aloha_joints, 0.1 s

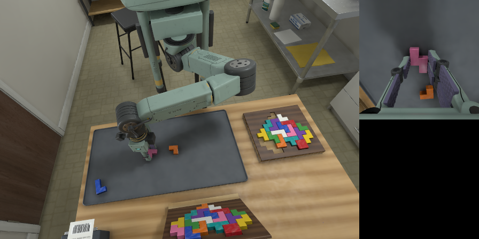R joints -33 109 83 113 70 89 22, 616 -197 30, 0 0 -100, -97 23 0, 35. Torso joints 589. Base. Camera 942 -56 704, -56 0 -83, 14 98 -10
[-0.569, 1.900, 1.441, 1.973, 1.217, 1.560, 0.377, 0.29, 0.589, 0.000, 0.000, 0.000]

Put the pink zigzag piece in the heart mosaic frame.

[-0.570, 1.904, 1.435, 1.970, 1.211, 1.564, 0.379, 0.22, 0.589, 0.000, 0.000, 0.000]
